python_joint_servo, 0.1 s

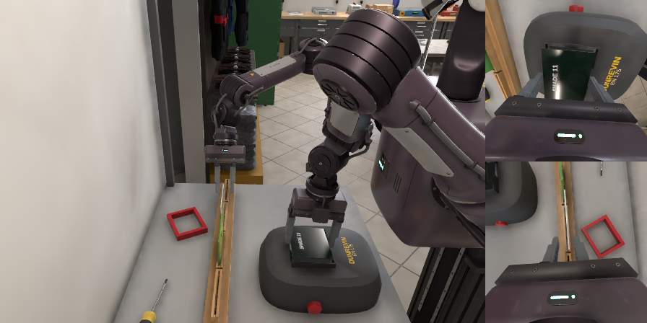R joints 113 60 -121 102 -53 32 -132, 490 -201 122, -1 53 -85, 100 0 0, 28. L joints 132 2 -113 130 -54 18 126, 283 0 120, 9 6 -99, -100 1 -9, 89. Torso joints 678. Base. Camera 438 612 666, 0 -87 -49, -100 -1 1
right.servo_j([1.965, 1.046, -2.117, 1.779, -0.924, 0.557, -2.302])
right.gripper.move(0.028)
left.servo_j([2.305, 0.029, -1.964, 2.277, -0.934, 0.306, 2.193])
left.gripper.move(0.089)
torso.move(0.678)
base.move(0.000, 0.000, 0.000)

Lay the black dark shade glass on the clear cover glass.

right.servo_j([1.963, 1.046, -2.117, 1.778, -0.922, 0.555, -2.302])
left.servo_j([2.289, 0.017, -1.977, 2.271, -0.930, 0.287, 2.192])
left.gripper.move(0.084)
base.move(0.000, 0.000, 0.001)
